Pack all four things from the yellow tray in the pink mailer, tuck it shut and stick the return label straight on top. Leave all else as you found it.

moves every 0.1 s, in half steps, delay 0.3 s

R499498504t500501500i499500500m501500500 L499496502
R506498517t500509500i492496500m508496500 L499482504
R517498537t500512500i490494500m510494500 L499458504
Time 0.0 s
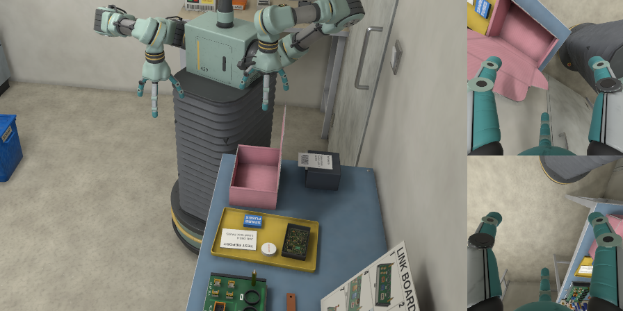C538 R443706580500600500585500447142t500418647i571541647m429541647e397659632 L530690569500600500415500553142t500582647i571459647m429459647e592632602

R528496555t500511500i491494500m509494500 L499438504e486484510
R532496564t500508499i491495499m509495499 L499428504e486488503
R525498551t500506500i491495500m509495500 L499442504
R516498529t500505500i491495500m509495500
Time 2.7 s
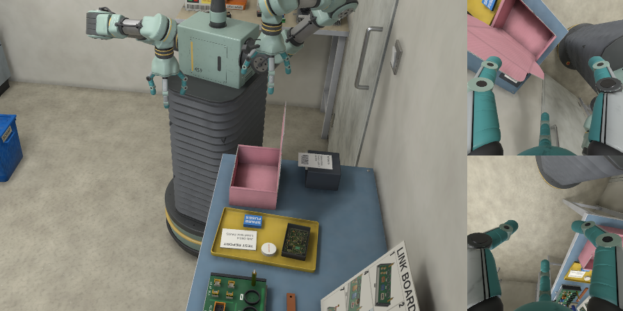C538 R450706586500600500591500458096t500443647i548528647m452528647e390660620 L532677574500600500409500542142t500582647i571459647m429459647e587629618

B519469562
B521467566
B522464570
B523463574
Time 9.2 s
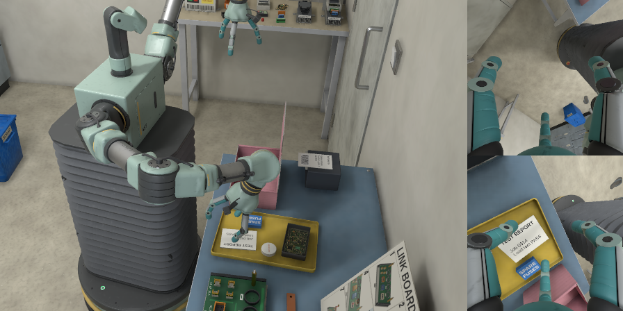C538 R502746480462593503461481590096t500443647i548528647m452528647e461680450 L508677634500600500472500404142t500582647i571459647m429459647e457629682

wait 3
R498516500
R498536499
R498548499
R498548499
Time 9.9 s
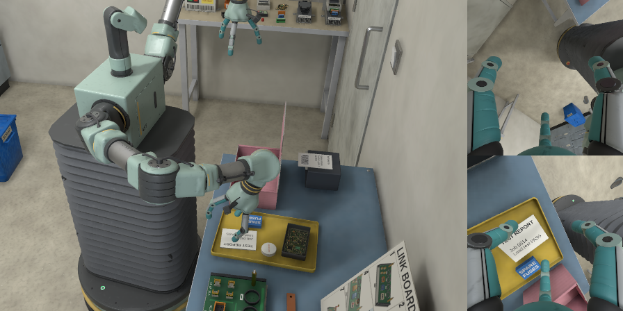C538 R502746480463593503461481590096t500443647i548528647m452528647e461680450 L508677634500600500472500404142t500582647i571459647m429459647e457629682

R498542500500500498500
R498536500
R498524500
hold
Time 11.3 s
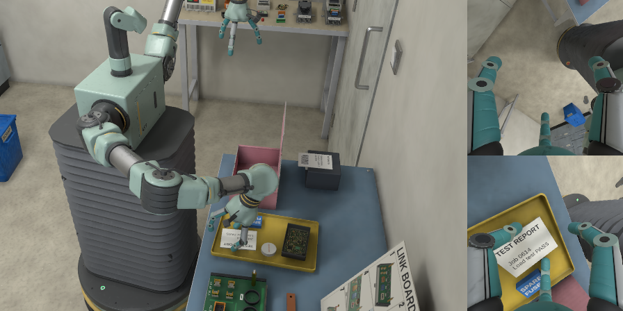C538 R503758480463593503461482590077t500453647i540523647m460524647e462688449 L508677634500600500472500404142t500582647i571459647m429459647e457629682

R498474499500500502500
R498446500
R500412508500506502500
R503396520500512500500
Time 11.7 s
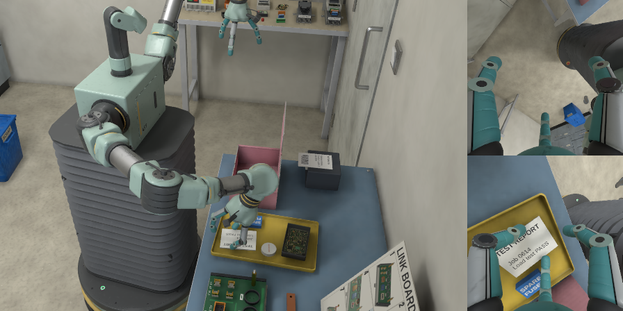C538 R502757480463593503461482590067t500457647i533519646m464523647e462687450 L508677634500600500472500404142t500582647i571459647m429459647e457629682

R508410539500524500500
R512442555500534500500
R514470565500542500500
R515482566500544500500
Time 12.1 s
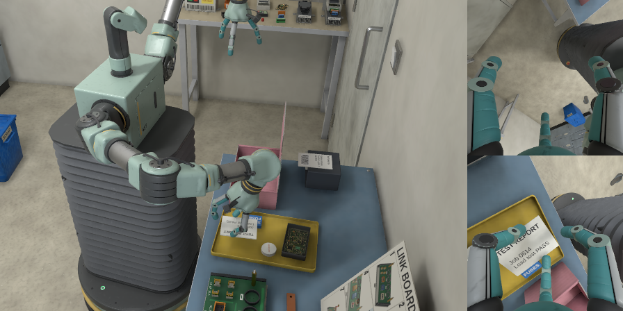C538 R503742483463593505467481593066t500457647i532519646m464523647e461679451 L508677634500600500472500404142t500582647i571459647m429459647e457629682

R513486567500546500500
R513486567500544500500
R511488567500544500500
R513486567502544500500
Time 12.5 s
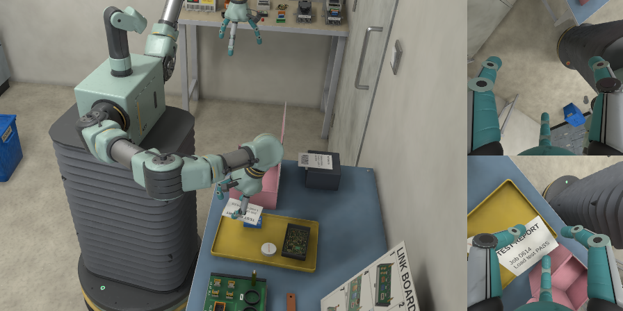C538 R506737495465593514492482598066t500457647i532519646m464523647e465680453 L508677634500600500472500404142t500582647i571459647m429459647e457629682

R513488567502546500500
R513486567502546500500
R513488567500546500500
R513486567500544500500
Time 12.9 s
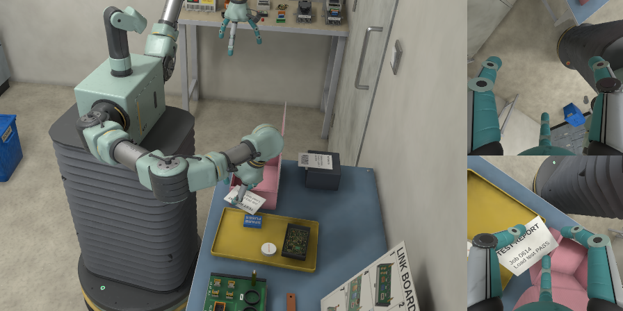C538 R509735508471593524519481596066t500457647i532519646m464523647e468684455 L508677634500600500472500404142t500582647i571459647m429459647e457629682

R513488567500544500500
R513486567500544500500
R511488567500546500500
R511486567500546500500
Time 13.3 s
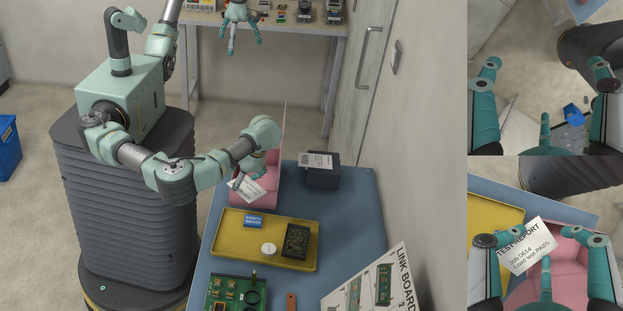C538 R512734520478593530545482588066t500457647i532519646m464523647e471687458 L508677634500600500472500404142t500582647i571459647m429459647e457629682

R513488567502546500500
R512486565502544500500
R510488557500538500500
R508490548500532500500
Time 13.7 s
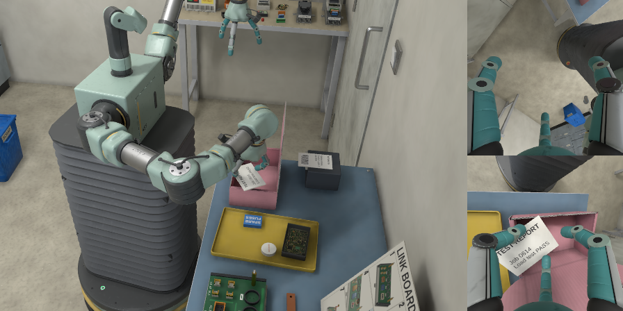C538 R515732532487593535567482572066t500457647i532519646m464523647e475690462 L508677634500600500472500404142t500582647i571459647m429459647e457629682

R506492542500526498500e529554534
R507494546500528498500e540614560
R511496553500534498500e547650591
R515508550502538500500e538632594
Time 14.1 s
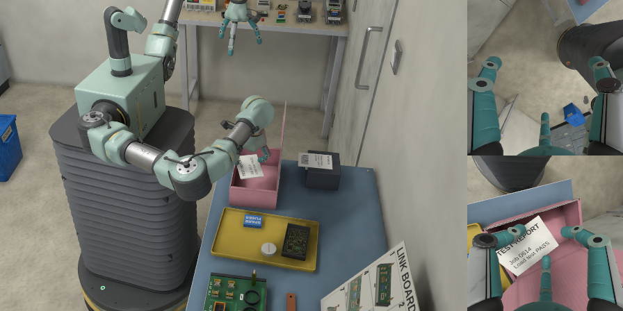C538 R518730542495593537581482556066t500457647i532519646m464523647e479693466 L508677634500600500472500404142t500582647i571459647m429459647e457629682

R518530539502530501500e520598571
R514538523500518500500e506564542
R508526508500508500500
hold
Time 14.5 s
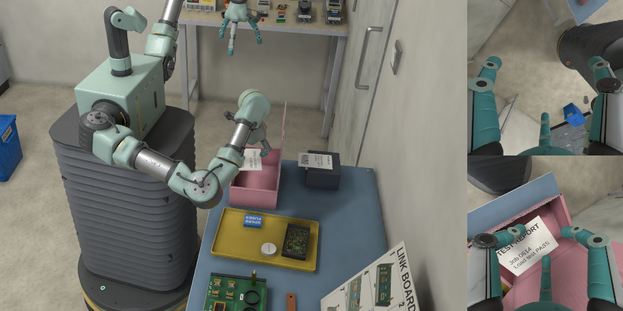C538 R521732551503593537590482539066t500457647i532519646m465523647e485716481 L508678634500600500472500404142t500582647i571459647m429459647e457629682

hold
R498498499500500498500
hold
hold
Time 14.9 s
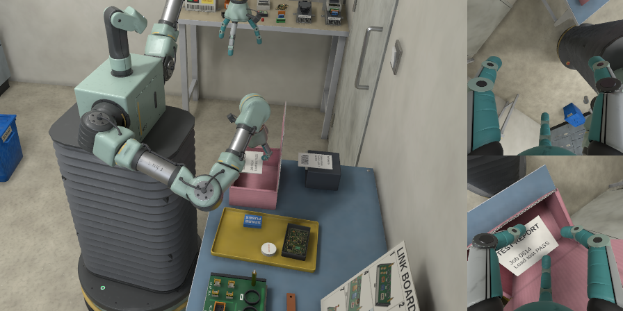C538 R522736552504593537592482535066t500457647i532519646m465523647e486720483 L508677634500600500472500404142t500582647i571459647m429459647e457629682

R510520498
R518544498
R522566497
R517572496500500498500
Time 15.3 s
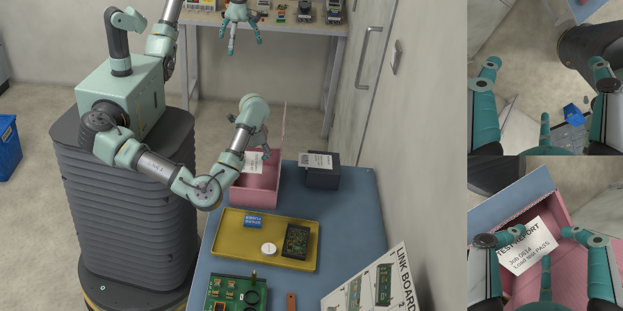C538 R523736552504593537592481536066t500457647i532519646m465523647e485721483 L508677634500600500472500404142t500582647i571459647m429459647e457629682

R510574498
R503570497
R500556498
R498542499
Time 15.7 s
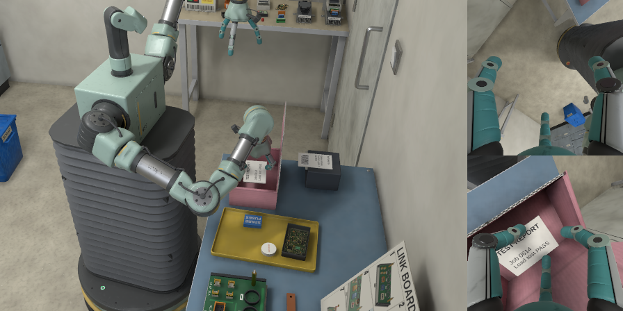C538 R526749551505593537591481536066t500457647i532519646m465523647e483728484 L508677634500600500472500404142t500582647i571459647m429459647e457629682

R498522499
R498508499
R498500499
hold
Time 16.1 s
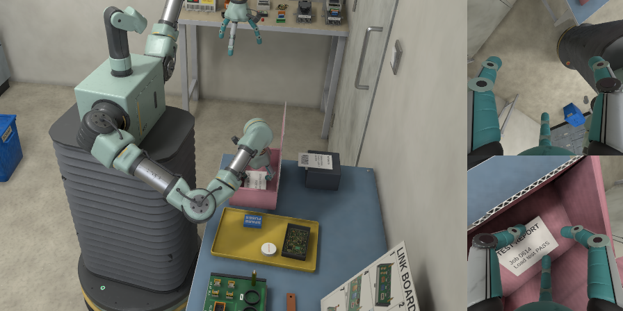C538 R527758551505593537591481536066t500457647i532519646m465523647e481734484 L508677634500600500472500404142t500582647i571459647m429459647e457629682

hold
hold
hold
R497498497
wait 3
Rt500504499
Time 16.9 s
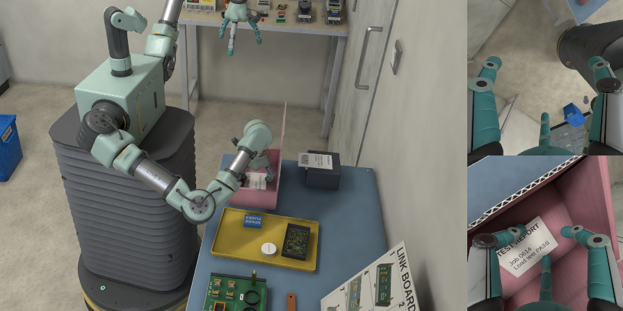C538 R526758551505593537591481536066t500457647i532519646m465523647e480734483 L508677634500600500472500404142t500582647i571459647m429459647e457629682

Rt500501500i503501500m501497500
Rt500495500i509505501m494500500
Rt500491500i513507500m490503500
Rt500490500i512507500m490504500
Rt500491500i507504500
Rt500496500
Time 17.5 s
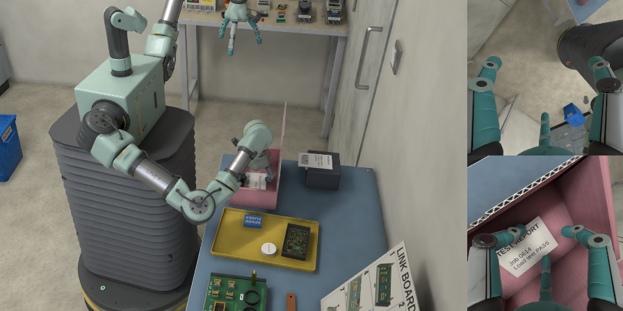C538 R526758551505593537591481536071t500456646i536521647m462523647e480734483 L508677634500600500472500404142t500582647i571459647m429459647e457629682

Rt500499500
R498494500
R498474500
R498448500
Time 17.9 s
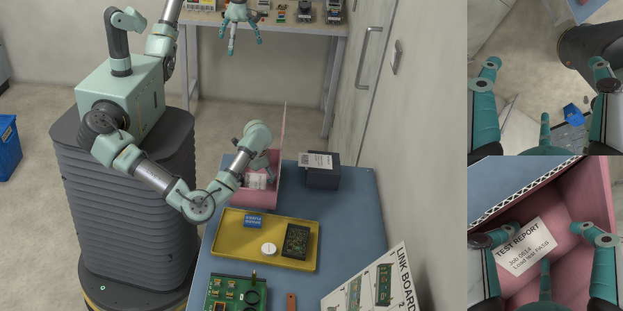C538 R526758551505593537591481536090t500446647i545526647m455526647e480734483 L508677634500600500472500404142t500582647i571459647m429459647e457629682

R494422500
R490406500502500501500
R477392500
R467384492500498500500
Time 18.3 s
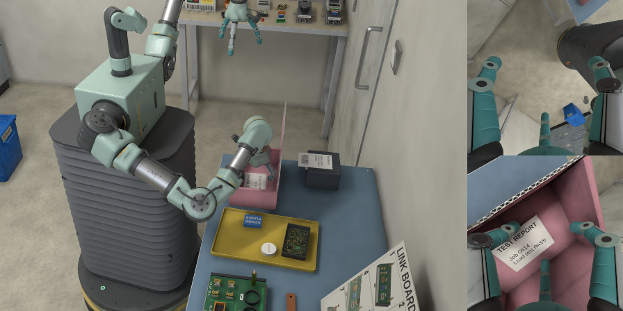C538 R526751551505593537591481536090t500446647i545526647m454527647e482730483 L508677634500600500472500404142t500582647i571459647m429459647e457629682

R462392464496492499500
R466408430493486498500
R474432397493480498500
R480448379491476498500
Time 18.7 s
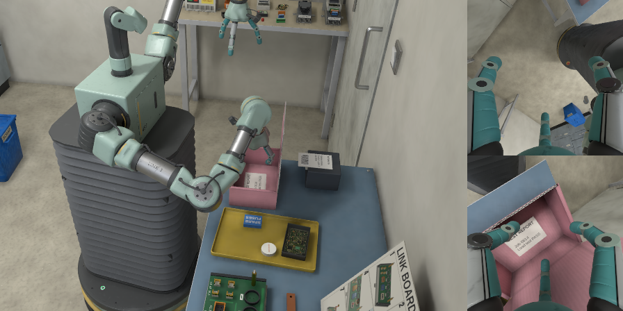C538 R522732550504593537591481537090t500446647i546526647m454527647e485717481 L508677634500600500472500404142t500582647i571459647m429459647e457629682

R483458372491476498500
R483460372491476496500
R483462372491476496500e445444429
R485462372489474497500
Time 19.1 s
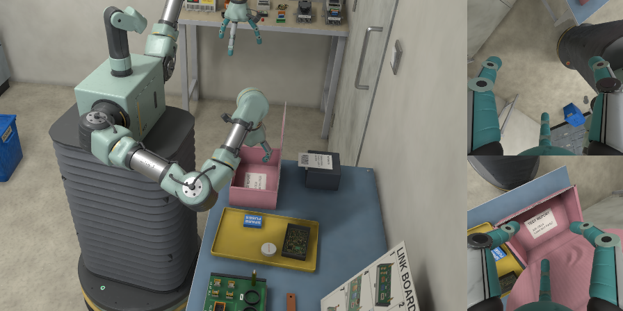C538 R518722530501595532585482550090t500446647i545526647m454527647e479705467 L508677634500600500472500404142t500582647i571459647m429459647e457629682

R489462373489474497500
R498464375488474495500
R519466380486470495500
R545468392486468495500
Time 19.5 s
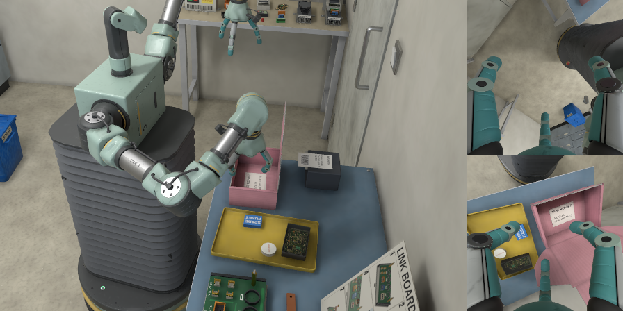C538 R515715507499596527576483563090t500446647i546526647m454527647e468694454 L508677634500600500472500404142t500582647i571459647m429459647e457629682

R580476414486468495500
R605484441486470495500
R615494465486472495500
R614500480488474495500
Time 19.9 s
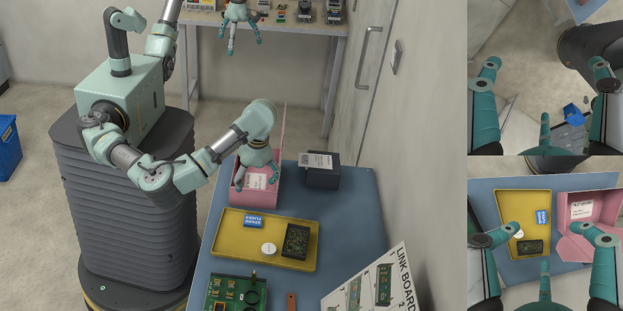C538 R522710487497598520562486577090t500446647i545526647m454527647e464681452 L507677634500600500472500404142t500582647i571459647m429459647e457629682

R605520484488474493500
R595544483486472493500
R573574478486472493500
R545602474486472493500
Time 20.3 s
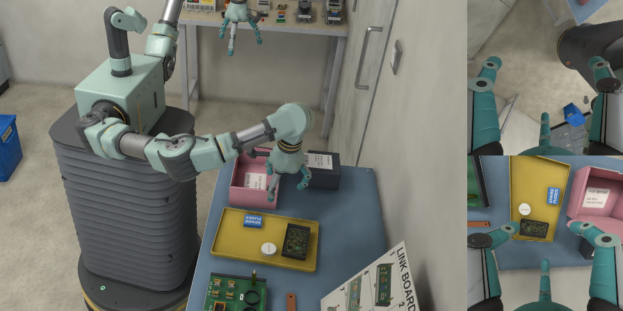C538 R542710481497599513549490587090t500446647i545526647m454527647e476672469 L508677634500600500472500404142t500582647i571459647m429459647e457629682

R520620472488474495500
R502630475490476494500
R495622481493482496500
R495606489495488497500
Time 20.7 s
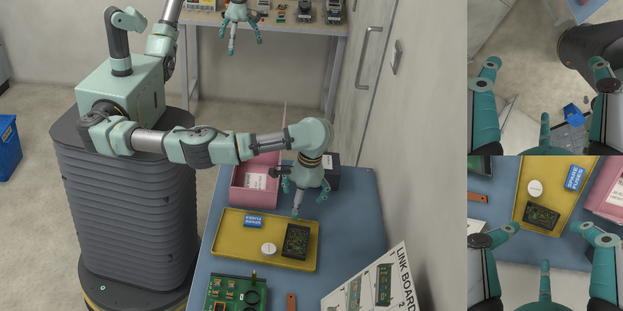C538 R552726476498600504533497594090t500446647i545526647m454527647e484680477 L508677634500600500472500404142t500582647i571459647m429459647e457629682

R497576495498494499500
R496542499
R496514501
hold
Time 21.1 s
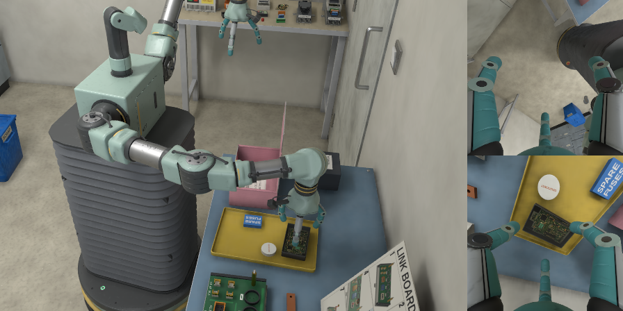C538 R552746473499600501524500597090t500446647i545526647m454527647e482692471 L508677634500600500472500404142t500582647i571459647m429459647e457629682

hold
hold
R498516499500498500500t500501500i499499500m501499500
R497534497i500500499
R497546497500496500500i500500499
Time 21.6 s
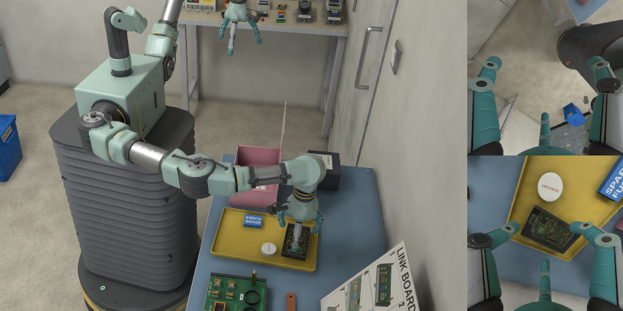C538 R552748473500600500524500597090t500446647i545526647m454527647e482694470 L508677634500600500472500404142t500582647i571459647m429459647e457629682

R497544497i501500500
R495540497
R496534499
R496522501
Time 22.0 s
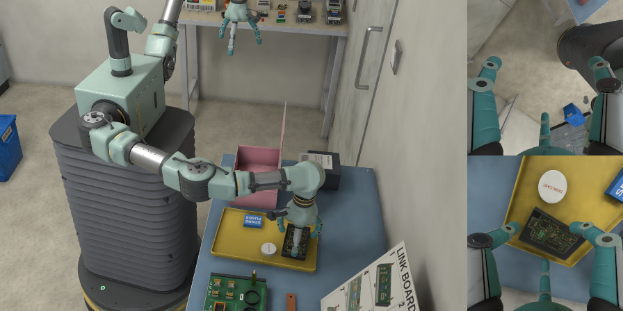C538 R552755472500600500522500598089t500447647i545526646m455526647e482698470 L508677634500600500472500404142t500582647i571459647m429459647e457629682

hold
hold
hold
hold
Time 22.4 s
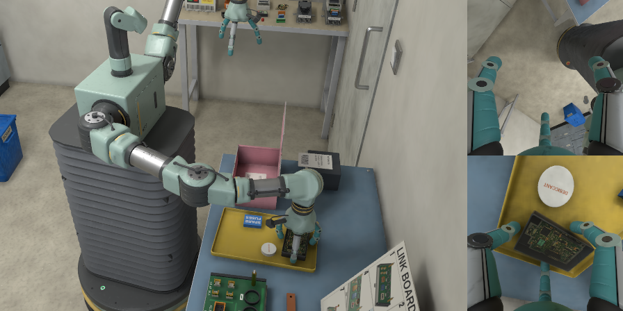C538 R552760472500600500522500598089t500447647i546526647m455526647e482701470 L508677634500600500472500404142t500582647i571459647m429459647e457629682

hold
Rt500505500i495498500m504498500
hold
Rt500505500m504498500
Rt500505500i496497500m504497500
Rt500501500i496497500m504497500
Rt500503500
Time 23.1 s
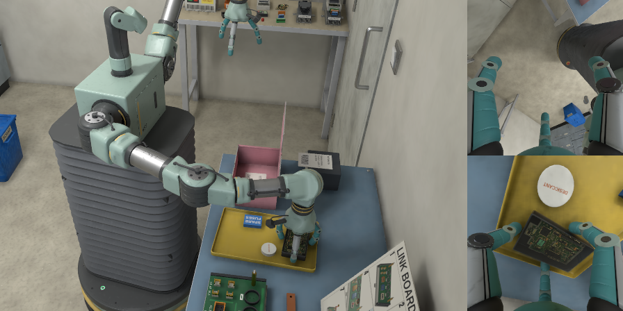C538 R552760472500600500522500598082t500451647i542525647m458525647e482701470 L508677634500600500472500404142t500582647i571459647m429459647e457629682

Rt500507499i490495499m509495499
Rt500512498i485492497m515493497
R496484499500500498500i485492497
R496458499m515493497
R496424499498500499500e500464502
R496396501
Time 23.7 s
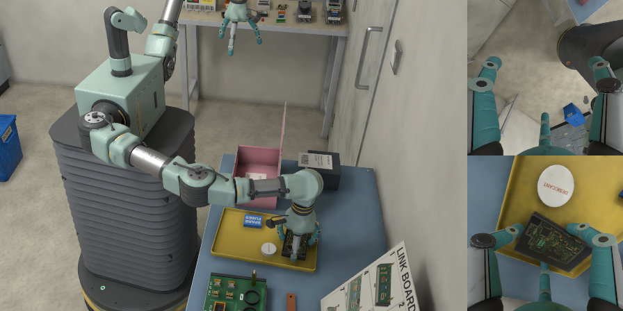C538 R552760472500600500522500598077t500454646i541523646m459523647e481701470 L508677634500600500472500404142t500582647i571459647m429459647e457629682

R488386501
R471388499500498500500
R444416499
R417452504
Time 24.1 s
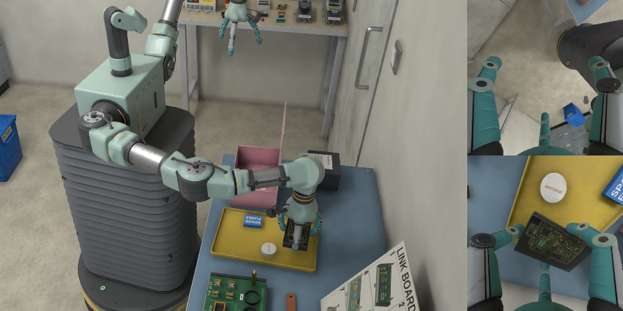C538 R552745472500600499522501598076t500454646i541523646m460523647e481692470 L508677634500600500472500404142t500582647i571459647m429459647e457629682

R395482510502498500500
R382494513502496500500
R378498522
R383498542500496502500i485493497
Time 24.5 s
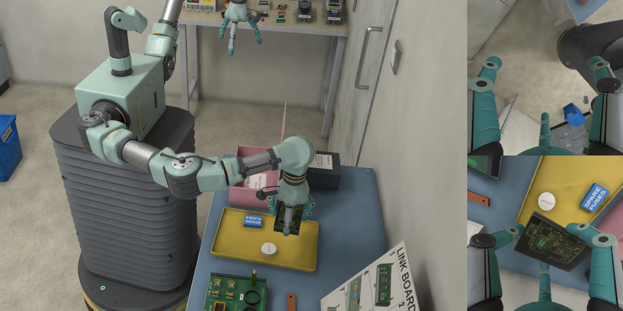C538 R540734473501600499521501598076t500454646i541523646m460523647e471687458 L508677634500600500472500404142t500582647i571459647m429459647e457629683

R397496565500496502500
R422494592500494502500
R451494609
R479492623502496501500
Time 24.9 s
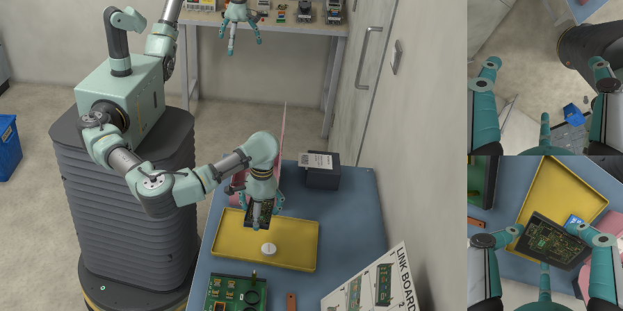C538 R519734480501600499519501598076t500454646i541523646m460523647e459689447 L507677634500600500472500404142t500582647i571459647m429459647e457629682

R498492626502496501500
R507490628e578506573
R511490627500496502500e578508580
R511490625500496500500
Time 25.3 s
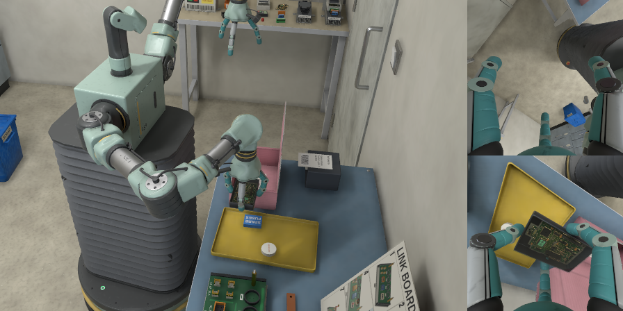C538 R514733500501600499516500599076t500454646i541523646m460523647e465690452 L508677634500600500472500404142t500582647i571459647m429459647e457629682

R513490625500496500500
R512496623
R514506612502496500500
R516526581i485494497m515494497
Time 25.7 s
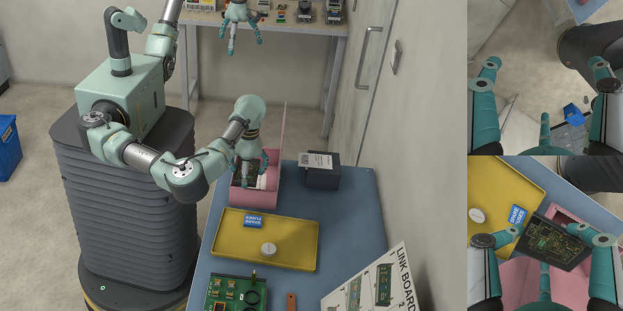C538 R517732523500600499514501599076t500454646i541523646m460523647e479691467 L508677634500600500472500404142t500582647i571459647m429459647e457629682

R515538546
R510532516
hold
hold
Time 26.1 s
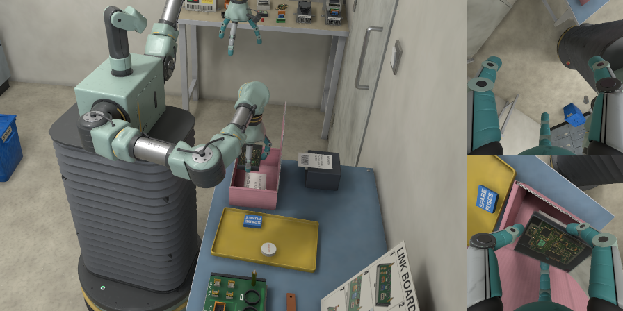C538 R520735539500600499512501599076t500455646i540523646m460523647e487693479 L508677635500600500472500404142t500582647i571459647m429459647e457629682

hold
R507518496
R519542493
R523564492500502500500
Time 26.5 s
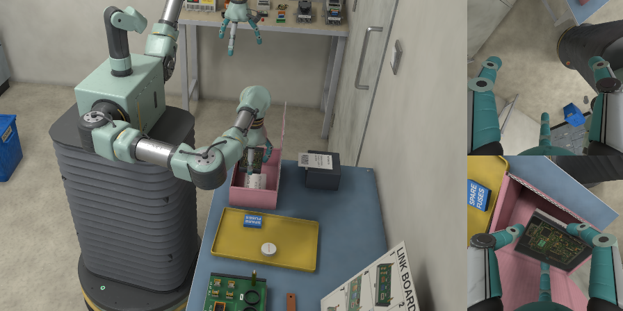C538 R521738539500600500512500599076t500455646i541524646m460523647e487695480 L508677634500600500472500404142t500582647i571459647m429459647e457629682

R519570495
R510570498
R503566497
R500552498
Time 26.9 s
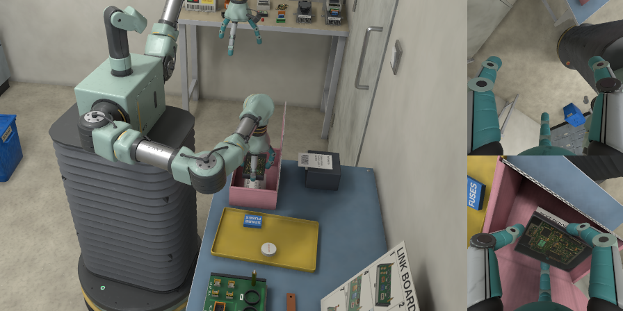C538 R524747539500600500513500599076t500455646i541524646m460523647e487701480 L508677634500600500472500404142t500582647i571459647m429459647e457629682

R498538499
R498520499
hold
hold
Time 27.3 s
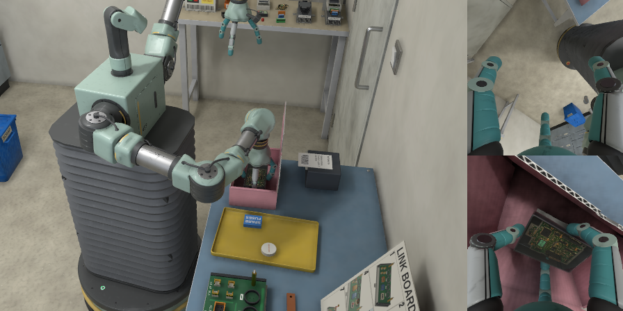C538 R525758538500600500513500599076t500455646i541524646m460523647e487708480 L508677634500600500472500404142t500582647i571459647m429459647e457629682

hold
Rt500507499i488496498m512496498
R498498499t500502500i496498500m504499500
Rt500499500i501500500m499500500
Rt500498500i502501500m498501500
Rt500497500i502502500m497501500
Rt500496500i503502500m497502500
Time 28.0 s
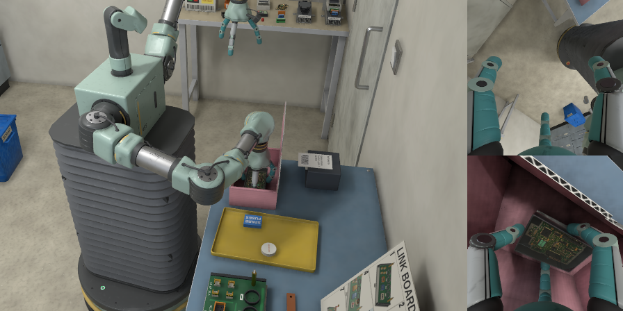C538 R525759538500600500513500599078t500454646i542524647m459524647e487709480 L508677634500600500472500404142t500582647i571459647m429459647e457629682

Rt500495500i503502500m497502500
Ri502501500
hold
hold
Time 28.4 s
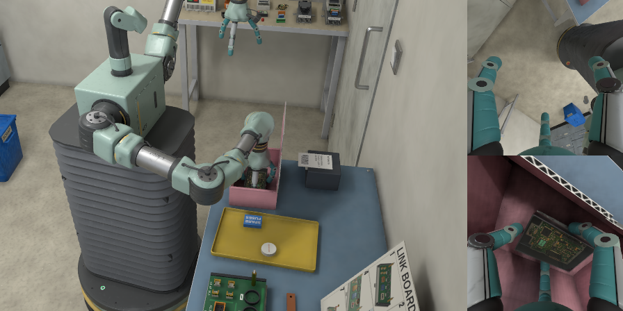C538 R525759538500600500513500599086t500450646i544526647m456526647e487709480 L508677634500600500472500404142t500582647i571459647m429459647e457629682

R498494499
R496474499
R496448499
R494424500502500500500
R488408501
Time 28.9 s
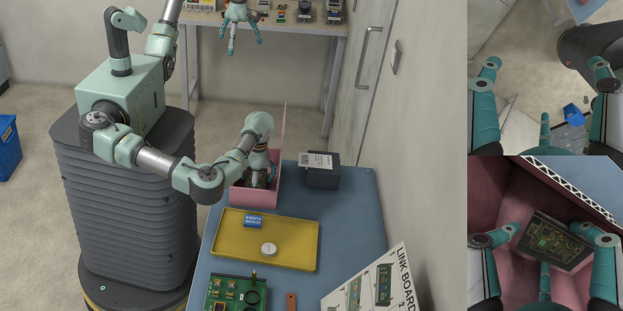C538 R525758538500600500513500599088t500448646i545526647m455526647e487709480 L508677634500600500472500404142t500582647i571459647m429459647e457629682

R477396498
R468392489
R470416454e481452466
R477450417e464474439
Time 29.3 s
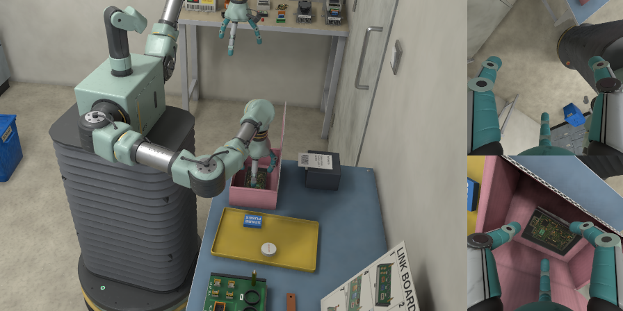C538 R523744539500600500513500599088t500448646i545526647m455526647e487699480 L508677634500600500472500404142t500582647i571459647m429459647e457629682

R488488387
R494510376
R497522373
R498526375500498502500
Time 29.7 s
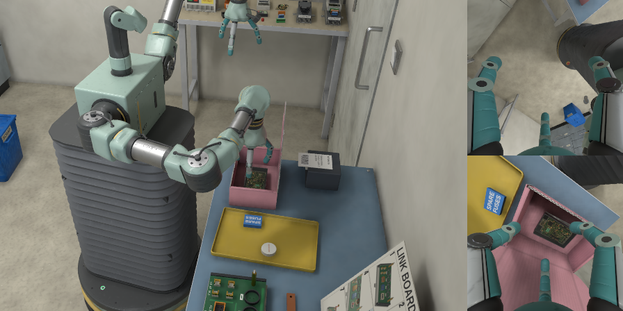C538 R519733527501600500513500599088t500448646i545526647m455526647e481692470 L508677634500600500472500404142t500582647i571459647m429459647e457629682

R499534379
R499542389
R501554419
R499560453
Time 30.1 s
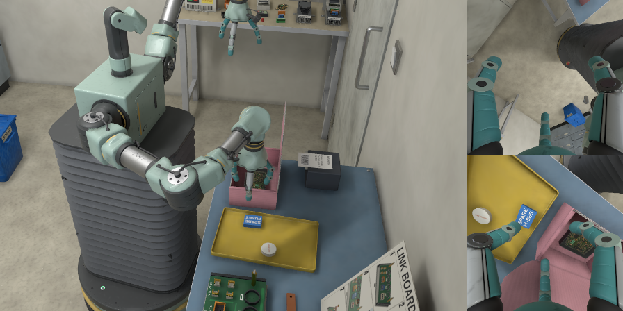C538 R519738505500600501512499599088t500448646i545526647m455526647e470694456 L508677634500600500472500404142t500582647i571459647m429459647e457630682

R500544482498500499500
hold
R498502500
hold
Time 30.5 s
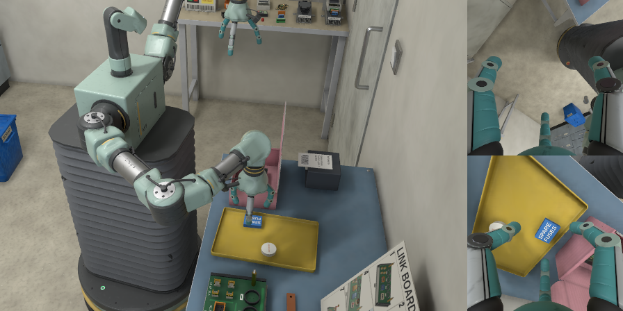C538 R519748494500600501512499599088t500448646i545526647m455526647e464700451 L508677634500600500472500404142t500582647i571459647m429459647e457630682

hold
R499516502t500497500i503501500m498501500
R500534506
R500548508
